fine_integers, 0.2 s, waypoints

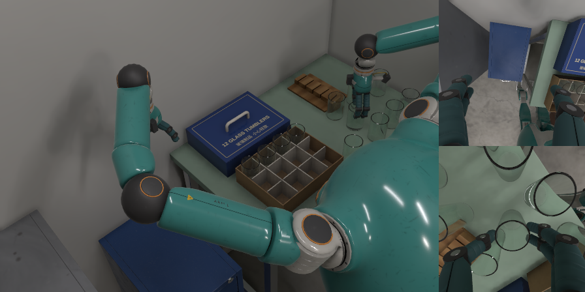R 354 -407 883, 0 1 -100, -71 70 1, 48, tips 0 -33 145, 12 32 147, -12 32 147. L 540 254 1075, 0 0 -100, 0 -100 0, 126, tips 0 75 145, 12 -74 147, -12 -74 147. Base. Camera -235 689 1968, 53 -45 -72, -70 -70 -8
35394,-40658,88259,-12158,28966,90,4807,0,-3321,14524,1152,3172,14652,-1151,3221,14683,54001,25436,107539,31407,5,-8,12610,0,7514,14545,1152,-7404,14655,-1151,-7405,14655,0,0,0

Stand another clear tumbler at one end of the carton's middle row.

35459,-40583,89759,-12153,28964,83,3364,0,-2204,14314,1151,2321,14519,-1151,2270,14542,53999,25441,107533,31406,5,-9,12610,0,7515,14544,1152,-7404,14655,-1151,-7405,14655,10,5,3
